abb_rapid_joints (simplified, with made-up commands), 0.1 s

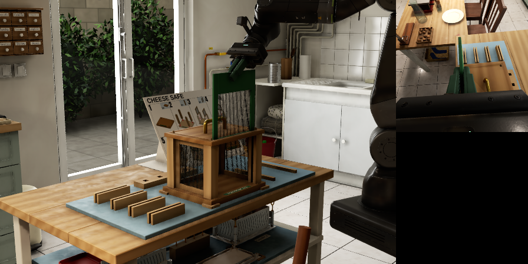R joints -44 9 79 46 71 109, 317 393 382, -22 73 -64, 96 29 0, 6. Torso joints 460. Base. Camera -988 1237 535, 85 -48 -20, -49 -87 0
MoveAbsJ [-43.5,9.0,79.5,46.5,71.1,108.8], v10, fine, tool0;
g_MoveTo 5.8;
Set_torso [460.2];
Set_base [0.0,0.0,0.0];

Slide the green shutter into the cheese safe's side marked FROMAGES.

MoveAbsJ [-43.6,9.0,79.7,46.5,70.9,108.6], v20, fine, tool0;
g_MoveTo 0.0;
Set_base [-0.1,0.0,0.0];
